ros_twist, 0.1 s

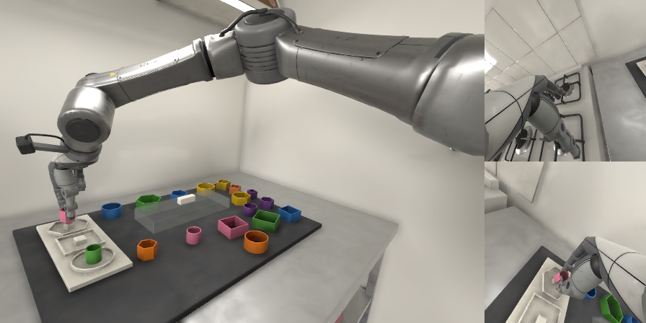R 774 -362 68, 0 0 -100, 91 -42 0, 11, tips 15 31 134, 17 67 135, 7 49 68, -11 46 60. L 674 0 254, 0 0 -100, -100 0 0, 104, tips 9 10 133, 25 -112 135, 7 -113 135, -11 -113 131. Base. Camera 291 8 320, 27 -93 -23, -95 -30 9

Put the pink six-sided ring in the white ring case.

right_twist: {linear: {x: 0.000, y: 0.004, z: -0.012}, angular: {x: 0.03, y: 0.06, z: -0.09}}
right_gripper: {position: 0.000}
right_thumb: {thumb_x: 0.000, thumb_y: 0.000, thumb_z: 0.000}
right_index: {index_x: 0.000, index_y: 0.000, index_z: 0.000}
right_middle: {middle_x: 0.000, middle_y: 0.000, middle_z: 0.000}
right_ring: {ring_x: 0.000, ring_y: 0.000, ring_z: 0.000}
left_twist: {linear: {x: 0.000, y: 0.000, z: 0.000}, angular: {x: 0.00, y: 0.00, z: 0.00}}
left_gripper: {position: 0.104}
left_thumb: {thumb_x: 0.000, thumb_y: 0.000, thumb_z: 0.000}
left_index: {index_x: 0.000, index_y: 0.000, index_z: 0.000}
left_middle: {middle_x: 0.000, middle_y: 0.000, middle_z: 0.000}
left_ring: {ring_x: 0.000, ring_y: 0.000, ring_z: 0.000}
cmd_vel: {linear: {x: 0.000, y: 0.000}, angular: {z: 0.00}}
